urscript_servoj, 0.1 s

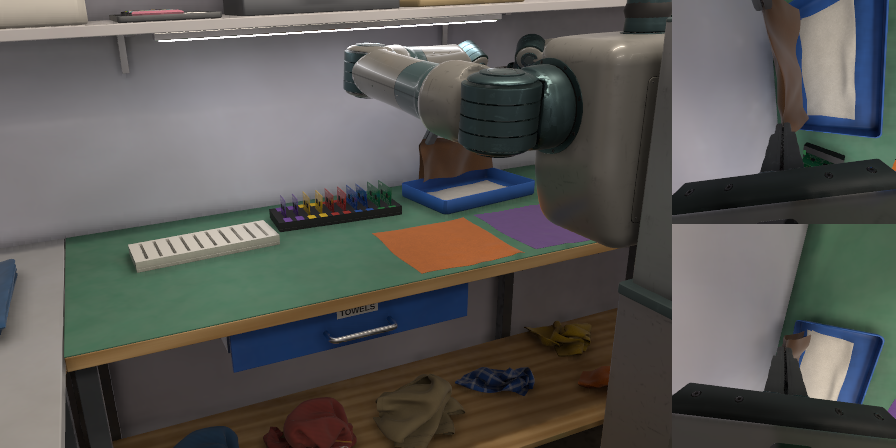R joints 87 44 -83 94 -117 71 -42, 792 -263 168, 56 5 -83, -82 -8 -56, 2. L joints 93 4 -93 79 59 -83 -7, 772 -66 167, 57 6 -82, -82 -8 -57, 2. Torso joints 655. Base. Camera -659 789 534, 87 -35 -34, -39 -92 -4
servoj([1.5161, 0.7629, -1.4425, 1.6442, -2.0415, 1.2433, -0.7414]) # right
rq_move(251) # right
servoj([1.6270, 0.0674, -1.6211, 1.3728, 1.0278, -1.4492, -0.1193]) # left
rq_move(251) # left
set_torso([0.655])
set_base([0.000, 0.000, 0.0000])

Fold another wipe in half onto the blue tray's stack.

servoj([1.4936, 0.7354, -1.4479, 1.5808, -2.0589, 1.2057, -0.7648]) # right
rq_move(253) # right
servoj([1.6018, 0.0554, -1.6298, 1.3107, 1.0054, -1.4050, -0.1523]) # left
set_base([0.000, 0.000, 0.0002])
